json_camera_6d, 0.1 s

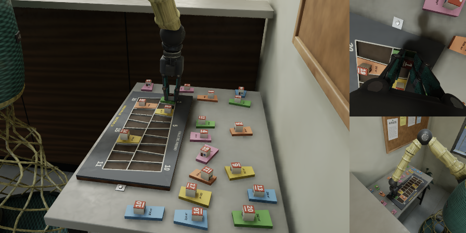R -12 -86 1163, -2 87 49, 99 9 -12, 23. Base. Camera 541, 1 -87 -49
{"arm": {"position": [-0.012, -0.086, 1.163], "rotation": [0.146, -0.484, 0.863, 0.989, 0.088, -0.117], "gripper": 0.023}, "base": [0.000, 0.000, 0.000]}

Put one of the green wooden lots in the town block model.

{"arm": {"position": [-0.013, -0.080, 1.166], "rotation": [0.146, -0.484, 0.863, 0.989, 0.088, -0.118], "gripper": 0.000}, "base": [0.000, 0.000, 0.000]}
